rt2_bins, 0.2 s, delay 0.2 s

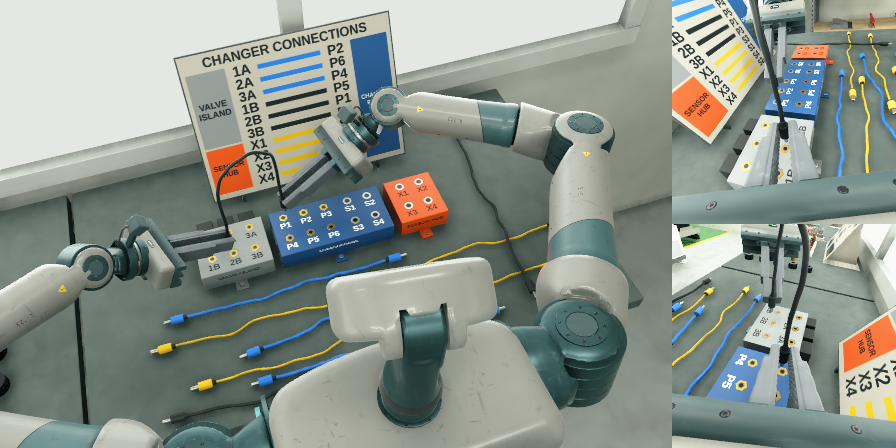R 605 9 100, -14 86 -49, 99 16 -1, 13. L 548 149 102, 28 -83 -48, -95 -32 0, 13. Base. Camera -184 139 1053, 58 -16 -80, -32 -95 -4

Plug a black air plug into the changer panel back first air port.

0 128 129 128 128 128 128 255 128 128 128 128 128 128 255 128 128 128
